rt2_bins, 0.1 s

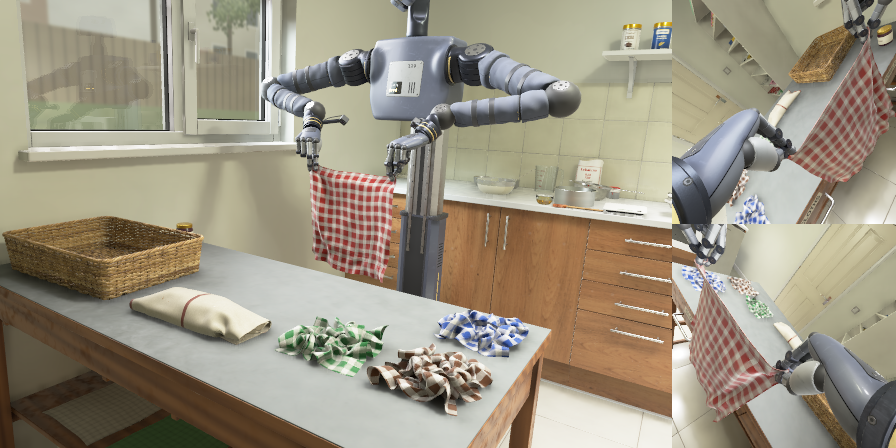R 390 -160 307, 18 11 -98, 85 49 21, 0, tips 15 43 124, 25 51 126, 6 47 126, -10 42 56, -22 42 51. L 389 128 308, 18 -11 -98, -85 48 -21, 0, tips 12 -47 122, 23 -43 123, 7 -53 129, -10 -43 56, -22 -42 51. Base. Camera 1664 813 463, -81 -55 -21, -57 82 4

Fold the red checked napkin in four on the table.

0 128 128 128 128 128 128 255 128 128 128 128 128 128 128 128 128 128 128 128 128 128 128 128 128 128 128 128 128 255 128 128 128 128 128 128 128 128 128 128 128 128 128 128 128 128 128 128
